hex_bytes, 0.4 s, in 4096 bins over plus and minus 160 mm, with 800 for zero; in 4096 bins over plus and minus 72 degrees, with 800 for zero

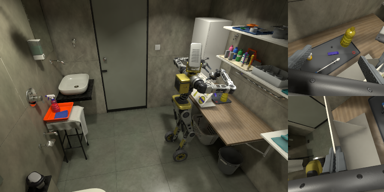R 795 911 1799, -50 71 49, 85 50 15, 3. L 861 851 1947, 68 61 -41, -52 0 -86, 110. Base. Camera 2003, 0 54 84, 100 0 0

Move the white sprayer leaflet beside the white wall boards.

4647BA59B7D682A843FFF800800800800800800000800800800
